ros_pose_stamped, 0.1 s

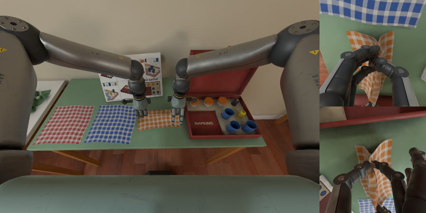R 507 -99 86, -2 0 -100, -100 1 2, 1, tips 0 -13 145, 23 78 145, 0 5 147, -23 78 145. L 496 101 85, -2 1 -100, 100 0 -2, 0, tips 0 4 142, 23 5 142, 0 -12 148, -23 4 142. Base. Head 0 54. Camera 129 0 670, 58 0 -81, 0 -100 0
right_pose: {position: {x: 0.5071, y: -0.0986, z: 0.0856}, orientation: {x: 0.704, y: -0.710, z: -0.010, w: 0.007}}
right_gripper: {position: 0.0005}
right_thumb: {thumb_x: 0.0000, thumb_y: -0.0132, thumb_z: 0.1449}
right_index: {index_x: 0.0230, index_y: 0.0779, index_z: 0.1453}
right_middle: {middle_x: 0.0000, middle_y: 0.0051, middle_z: 0.1472}
right_ring: {ring_x: -0.0230, ring_y: 0.0776, ring_z: 0.1450}
left_pose: {position: {x: 0.4960, y: 0.1014, z: 0.0848}, orientation: {x: -0.705, y: -0.709, z: 0.006, w: 0.011}}
left_gripper: {position: 0.0000}
left_thumb: {thumb_x: 0.0000, thumb_y: 0.0037, thumb_z: 0.1420}
left_index: {index_x: 0.0230, index_y: 0.0047, index_z: 0.1420}
left_middle: {middle_x: 0.0000, middle_y: -0.0119, middle_z: 0.1478}
left_ring: {ring_x: -0.0230, ring_y: 0.0041, ring_z: 0.1418}
base: {forward: 0.0000, left: 0.0000, turn_left: 0.000}
head: {pan: -0.001, tilt: 0.948}

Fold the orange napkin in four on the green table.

right_pose: {position: {x: 0.5102, y: -0.0996, z: 0.0997}, orientation: {x: 0.704, y: -0.710, z: -0.010, w: 0.008}}
right_thumb: {thumb_x: 0.0000, thumb_y: -0.0051, thumb_z: 0.1416}
right_index: {index_x: 0.0230, index_y: 0.0782, index_z: 0.1448}
right_middle: {middle_x: 0.0000, middle_y: -0.0092, middle_z: 0.1406}
right_ring: {ring_x: -0.0230, ring_y: 0.0777, ring_z: 0.1449}
left_pose: {position: {x: 0.5011, y: 0.1024, z: 0.0990}, orientation: {x: -0.705, y: -0.709, z: 0.007, w: 0.012}}
left_thumb: {thumb_x: 0.0000, thumb_y: -0.0095, thumb_z: 0.1344}
left_index: {index_x: 0.0230, index_y: 0.0045, index_z: 0.1420}
left_middle: {middle_x: 0.0000, middle_y: 0.0049, middle_z: 0.1411}
left_ring: {ring_x: -0.0230, ring_y: 0.0042, ring_z: 0.1424}
base: {forward: -0.0001, left: 0.0001, turn_left: 0.000}
